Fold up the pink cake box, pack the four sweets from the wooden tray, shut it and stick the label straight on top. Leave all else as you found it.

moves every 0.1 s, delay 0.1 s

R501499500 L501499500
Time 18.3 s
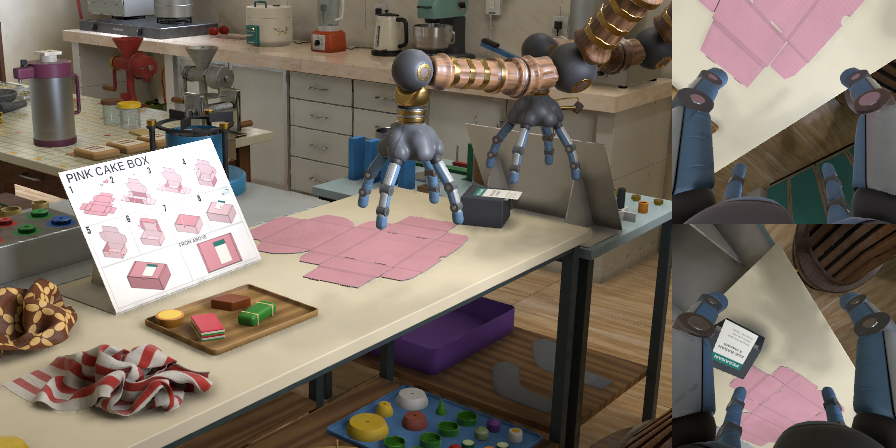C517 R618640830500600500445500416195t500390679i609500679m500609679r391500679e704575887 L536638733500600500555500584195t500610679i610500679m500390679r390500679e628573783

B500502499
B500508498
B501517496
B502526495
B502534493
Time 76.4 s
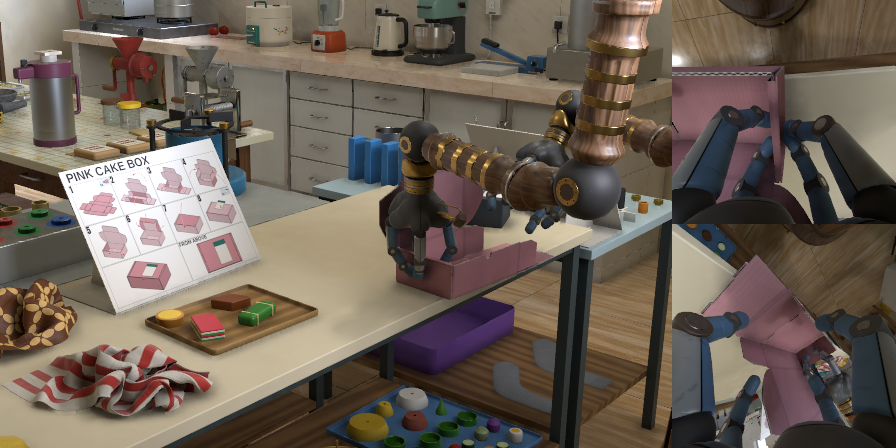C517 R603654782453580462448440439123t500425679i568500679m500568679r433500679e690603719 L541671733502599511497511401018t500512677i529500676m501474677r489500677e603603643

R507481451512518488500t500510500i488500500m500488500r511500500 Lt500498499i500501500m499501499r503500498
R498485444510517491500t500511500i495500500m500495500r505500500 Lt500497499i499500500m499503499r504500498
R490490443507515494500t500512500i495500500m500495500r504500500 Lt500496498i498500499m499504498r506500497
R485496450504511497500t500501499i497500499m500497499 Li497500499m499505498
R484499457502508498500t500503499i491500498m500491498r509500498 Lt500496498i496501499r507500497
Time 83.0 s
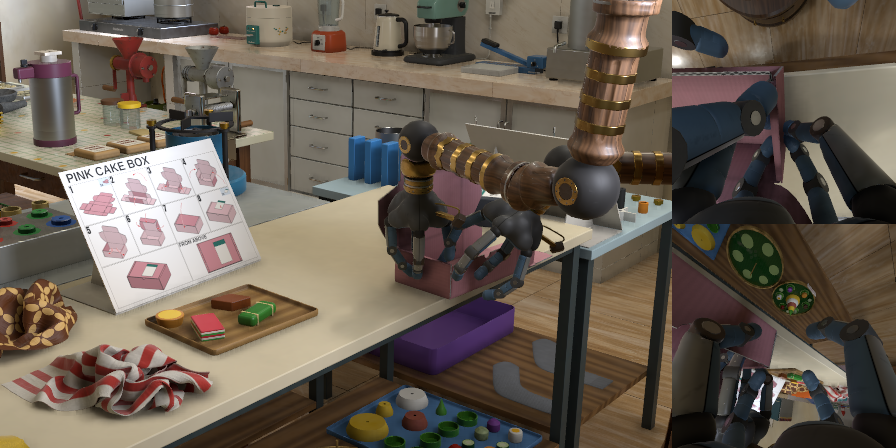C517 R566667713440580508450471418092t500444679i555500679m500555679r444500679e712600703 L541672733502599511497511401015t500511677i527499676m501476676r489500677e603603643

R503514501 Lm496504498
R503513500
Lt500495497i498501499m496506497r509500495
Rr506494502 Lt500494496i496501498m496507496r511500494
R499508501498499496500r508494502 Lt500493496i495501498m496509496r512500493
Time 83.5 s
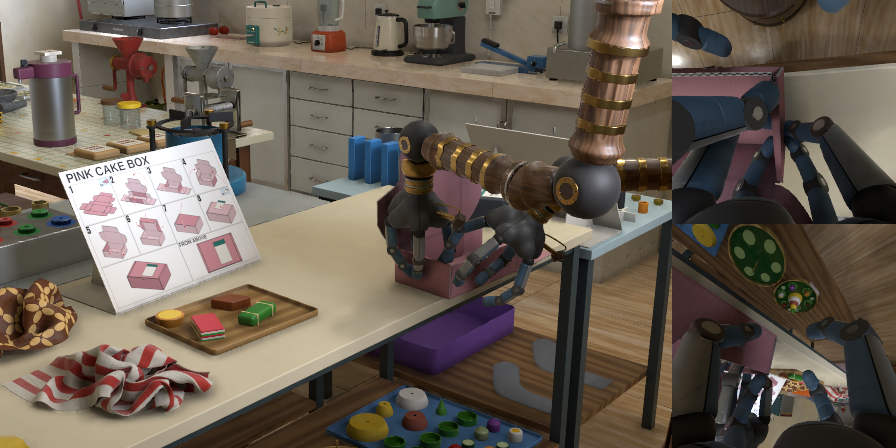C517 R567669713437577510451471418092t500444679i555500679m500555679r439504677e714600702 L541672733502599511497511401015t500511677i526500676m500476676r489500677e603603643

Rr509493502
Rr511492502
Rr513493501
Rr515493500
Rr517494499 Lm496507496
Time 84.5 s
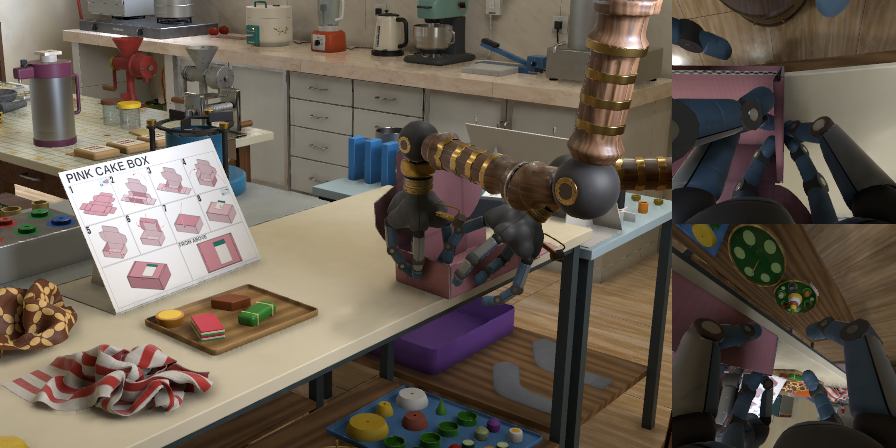C517 R567669714438578509451471418092t500444679i555500679m500555679r441496680e713600702 L541672733502599511497511401015t500511677i525499675m501476676r490500677e603603643

R527476496
R534478499r497503500 Lt500496498i498501499m497505498r507500496
R522488500r490504502 Lt500499500i499500500m500501500r501500500
Rr489504502 Lt500501500i501500500m500499500r499500500
Rr492502501 Lt500502500i501501500m500499500r499500500
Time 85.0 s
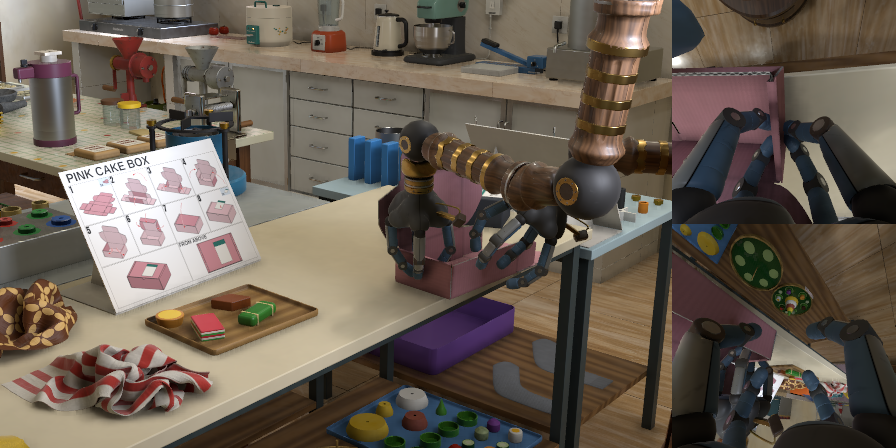C517 R578659712440580508451471418092t500444679i555500679m500555679r450498678e723597698 L542671733502599511497511401016t500512678i526498676m501475677r489500677e603603643

Lt500502499i502501499m499498499r498500499
Lt500502500i503501500m499497500r498500500
Lt500511500i510501501m499490500r487500500
Lt500518501i515501503m499485502r480500501
Lm500488502r483500502
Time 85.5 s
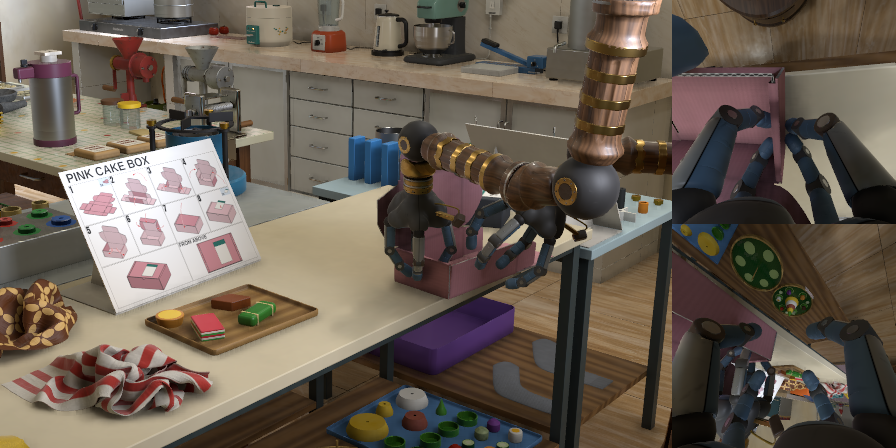C517 R577660712440580508451471418092t500444679i555500679m500555679r445500679e723597698 L541672733502599511497511401037t500523678i535500677m500466677r478500677e603603643

Lt500509501i506500502m500494502
Li501500501m500500501
Li498500501m500502501
Lt500501500i497500500m500504500r499500500
Li496500500m500504500
Li495500500m500505500
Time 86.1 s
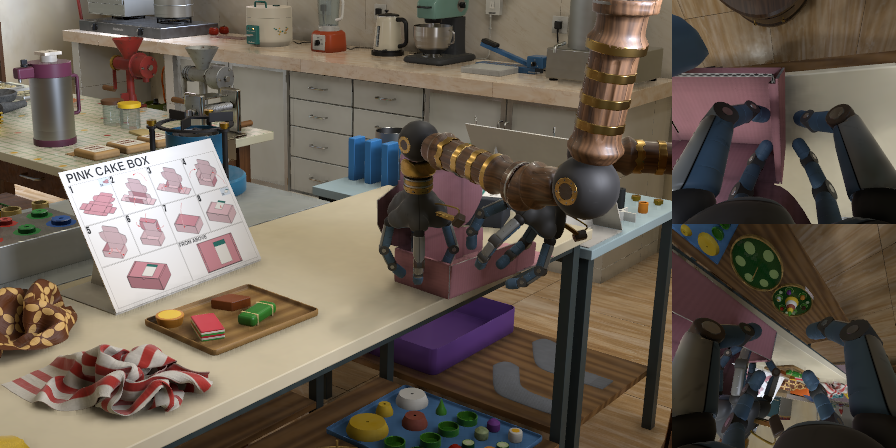C517 R577660712440580508451471418092t500444679i555500679m500555679r444500679e723597698 L541672733502599511497511401050t500532679i539500679m500463679r468500679e603603643

Li495500500
Li495500500
Li497500500
hold
hold
R506496507496503498500 Lt500505500i505500500m500495500r495500500
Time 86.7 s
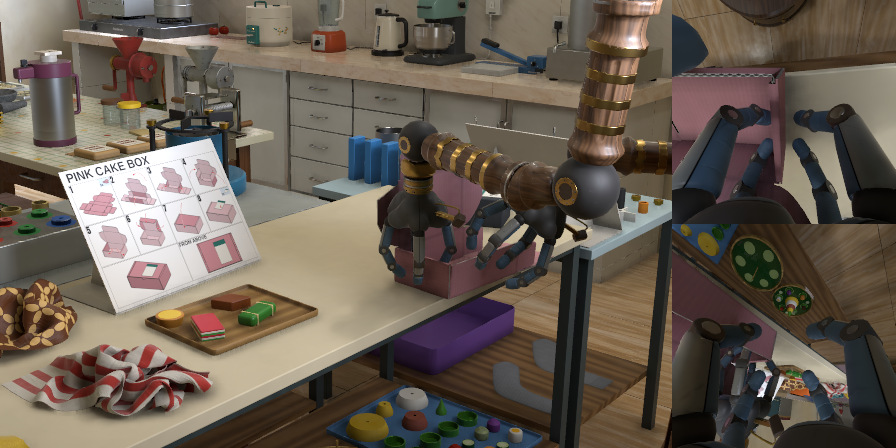C517 R577660712440580508451471418092t500444679i555500679m500555679r444500679e723597698 L541672733502599511497511401046t500533679i533500679m500467679r467500679e603603643

R511492517492507496500 Lt500507500i507500500m500493500r493500500
R516487527489511494500 L503500499498499502500
R520484534486514492500e490502495 L506502499497499503500
R522483537484515491500e485504497 L507502500497498503500
R522483539484514491500e481505502 L506502500497498503500
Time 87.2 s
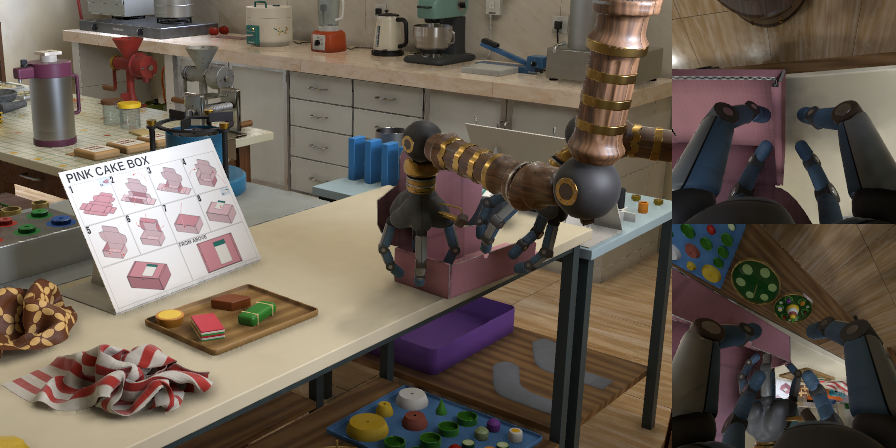C517 R584655723448586503436464432092t500444679i555500679m500555679r444500679e721597696 L542672733500600508497508400059t500540679i539500679m500460679r461500679e603603643

R522486541486510492500 L505502500497499503500
R522490544488505494500 L505503501496499502500
R521495549492498497500 L505503502496500501500
R520499554496492500500 L504502502496500502500
R520501556497489502500 L504503501495500502500
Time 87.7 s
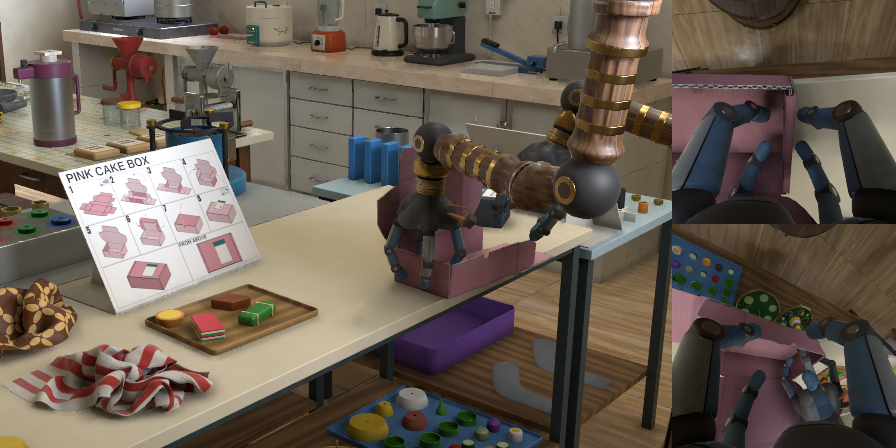C517 R596649747458590488423458451092t500444679i555500679m500555679r444500679e713600700 L545674733495600502499502400060t500540679i540500679m500460679r461500679e603603644

R520501556497489503500 L503503501495500501500
R520502556497489503500 L503505501497500501500
R518503554497490502500 L502508500
R508509550497492501500 L501510500
R497518545497494500500 L501511499500500500500
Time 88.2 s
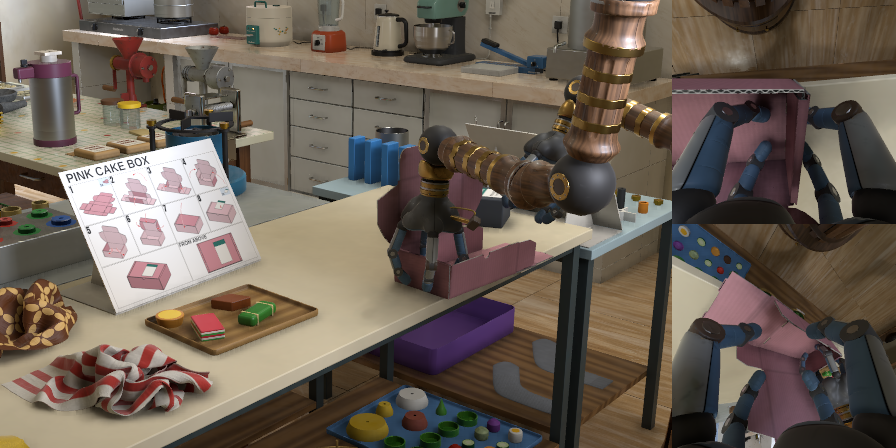C517 R606650777457586474437451440092t500444679i555500679m500555679r444500679e700603714 L546677734493600495500495400060t500540679i539500678m500460679r461500679e602602647

R485527541496496499500 L500511498
R477531537495498498500
R478527529496499498500 Li503496503m502497502
R484519520498499498500
R492509509 Li503495504m502495503
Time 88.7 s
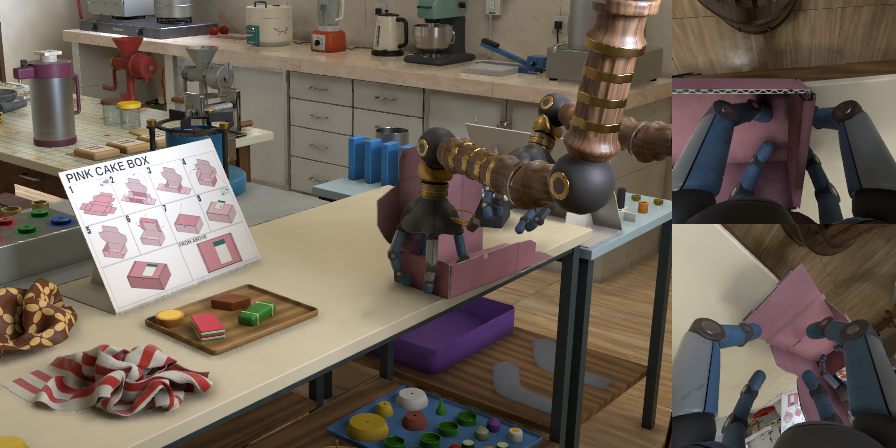C517 R599664799460583462442445440092t500444679i555500679m500555679r444500679e681602736 L546678735495600496499496400057t500540679i538503677m499463677r461500679e602602647

Li504494504
Li504493504m503494503
Li504493504m503494503
Li505493504m503494503
R499500500 Li505493504
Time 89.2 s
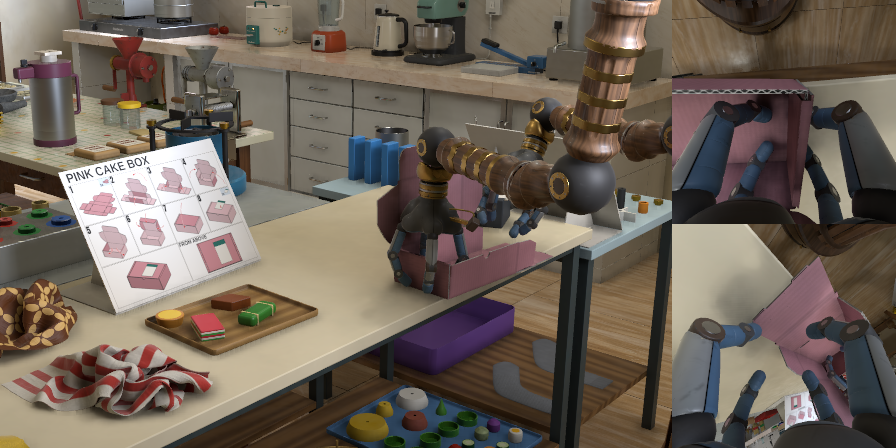C517 R597666801461584461442445440092t500444679i555500679m500555679r444500679e678601739 L546677734495600496499496400058t500540679i538502678m499462678r461500679e602602647

Lm503494503
Li506493504
Li506492504m504493503
hold
Li507492504m504493503
hold
Li507491504m504492503
R499500499
Lm504492503
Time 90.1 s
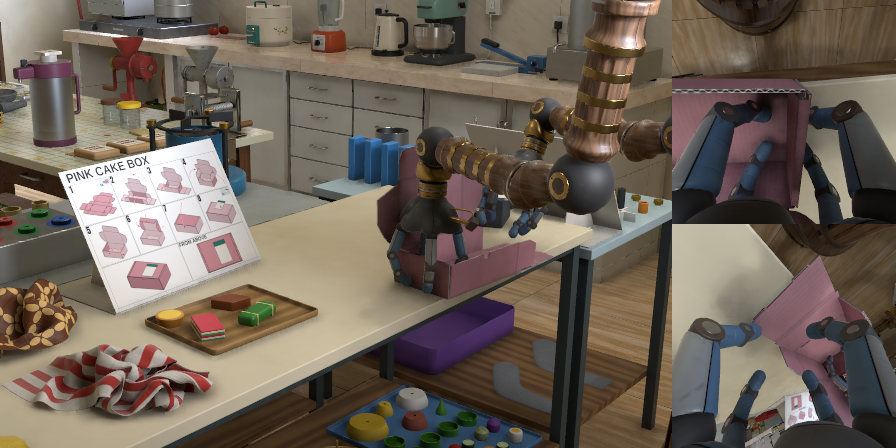C517 R597666801461584462442445440092t500444679i555500679m500555679r444500679e678601740 L546677734495600496499496400059t500540679i539501678m500461678r461500679e601602647

Li508491504m504492503
R500499500 Lm504492503
Lm504492504
R495501493501501499500
R485503480503502497500 Li508490504
R479503472503502496500 Li508490504m503491503
R479501472502501498500
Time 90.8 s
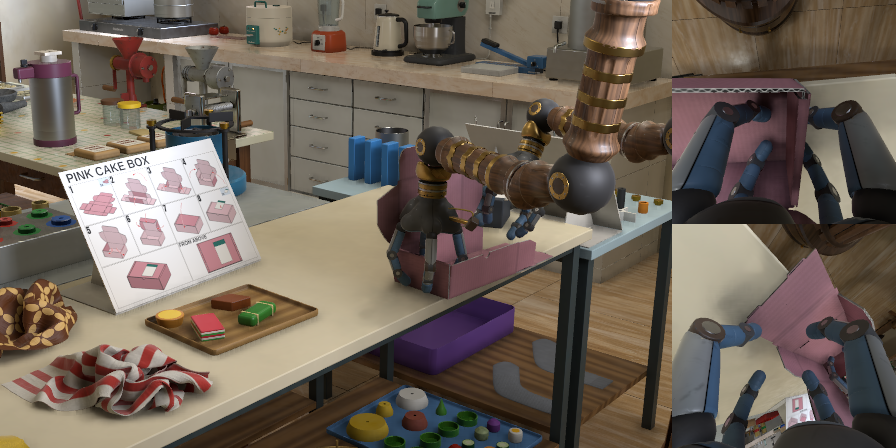C517 R594667797463585464440448440092t500444679i555500679m500555679r444500679e679602737 L546677734495600496499496400059t500540679i539501679m500461679r461500679e601602647

R489501475500501499500 Lm503491503
R502500479498503500500 Lm503491503
R510499480495507500500
R511496479492510500500 Li508490504
R507495476488514499500 Li509490504
